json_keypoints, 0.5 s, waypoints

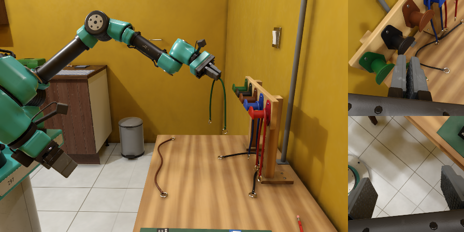R 483 -393 194, 45 34 -83, 77 -61 17, 94. L 887 119 317, 75 -48 -45, -66 -52 -55, 6. Camera 816 -945 514, -9 94 -33, 100 9 -1
{"right": {"points": [429.3, -434.3, 293.6, 438.9, -358.7, 184.7, 527.2, -428.1, 204.0]}, "left": {"points": [796.5, 176.8, 370.5, 878.5, 112.3, 309.9, 895.3, 125.5, 323.8]}}

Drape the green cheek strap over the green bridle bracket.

{"right": {"points": [429.2, -434.5, 293.5, 438.9, -359.0, 184.7, 527.1, -428.3, 203.9]}, "left": {"points": [802.3, 185.2, 375.5, 888.0, 124.3, 317.0, 900.8, 134.6, 328.4]}}
